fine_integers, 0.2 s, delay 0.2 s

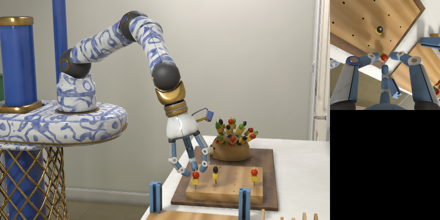R 561 -424 89, 30 -5 -95, 16 -98 10, 30, tips 0 -23 146, 20 11 147, -20 12 147. Base. Camera 765 -1654 503, -22 95 -20, 98 22 -1
56133,-42360,8855,30207,2725,4651,3013,0,-2289,14642,2006,1126,14678,-2016,1169,14659,0,0,0

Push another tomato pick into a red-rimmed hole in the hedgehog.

56439,-42466,7003,30124,2738,4667,3038,0,-2302,14639,2066,1133,14677,-2047,1200,14657,-16,1,0
